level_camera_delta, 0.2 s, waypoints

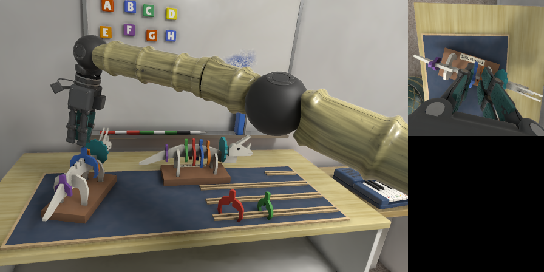R -321 293 763, -20 98 1, 6 0 100, 18. Base. Camera 485, 3 33 94, 100 -8 0

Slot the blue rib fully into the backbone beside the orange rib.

R499499499501500495499 B500500500
